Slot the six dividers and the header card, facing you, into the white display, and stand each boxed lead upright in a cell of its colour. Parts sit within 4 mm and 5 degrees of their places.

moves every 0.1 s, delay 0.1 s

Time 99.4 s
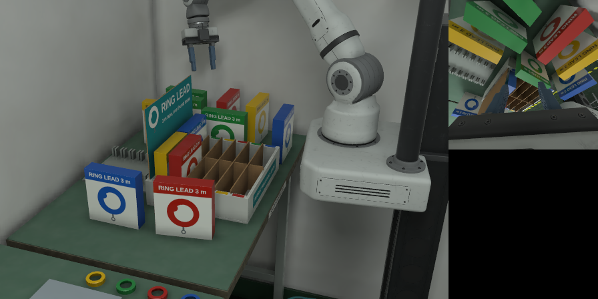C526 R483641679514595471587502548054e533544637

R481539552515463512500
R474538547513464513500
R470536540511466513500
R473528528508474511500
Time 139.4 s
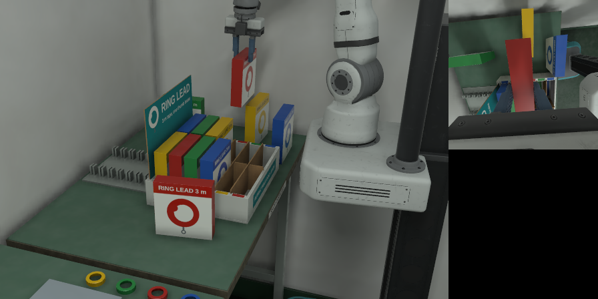C526 R518625651498600501594502467035e573515596

R515513436500500500500
R502523439
R491532442500500501500
R480537448
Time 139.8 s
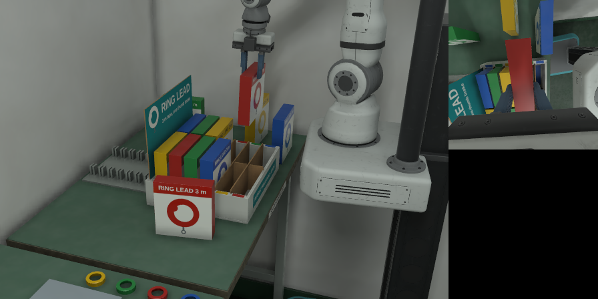C526 R519633626498600502594503467035e579514588

R474536454499500501500
R477528467
R483519479
R491509490
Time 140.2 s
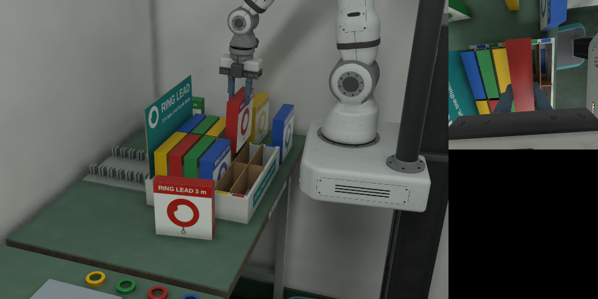C526 R510644613497600502594503467035e568515591

hold
hold
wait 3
R500500500
hold
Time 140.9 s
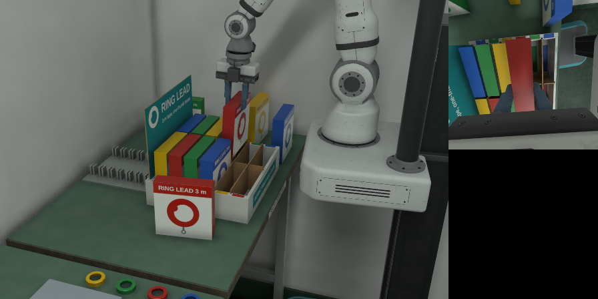C526 R509645612497600501594503467035e566515592

hold
hold
R500504500501500500500
R500510500
R499519500501500500500
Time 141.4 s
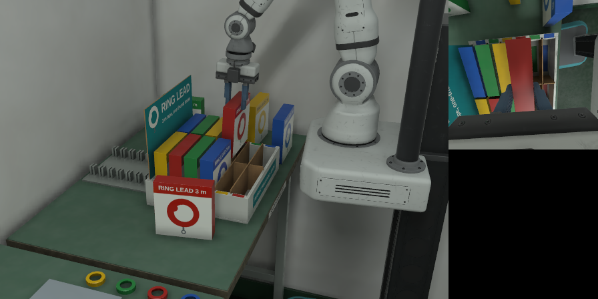C526 R509647612497600502594504467035e564516592

R499526500
R499532500
R499534500
R499531500
